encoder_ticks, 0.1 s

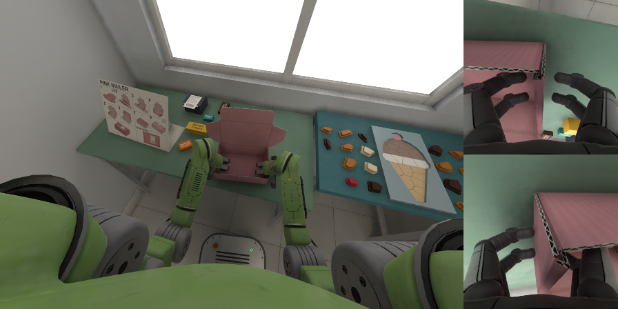R joints -5 -25 44 85 158 100 62, 484 -122 816, 33 18 -93, -9 98 16, 14, tips 19 -16 129, 18 14 128, -18 9 129, -18 -16 128. L joints -10 -17 35 94 143 117 60, 474 121 836, 26 -8 -96, 3 100 -7, 39, tips 19 27 131, 18 -28 130, -18 -26 130, -18 26 130. Torso joints 727. Base. Head 6 58. Camera 101 7 1560, 53 6 -85, 11 -99 0
1987,1761,2546,3014,3845,3184,2751,14,19,-16,129,18,14,128,-18,9,129,-18,-16,128,1937,1853,2441,3113,3670,3384,2726,39,19,27,131,18,-28,130,-18,-26,130,-18,26,130,727,0,0,2048,2117,2707

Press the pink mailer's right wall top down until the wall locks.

1987,1761,2546,3014,3846,3184,2751,14,19,-17,129,18,14,127,-18,5,126,-18,-14,127,1932,1867,2512,3080,3575,3526,2650,40,19,28,131,18,-28,130,-18,-27,130,-18,28,131,727,0,0,2048,2117,2707
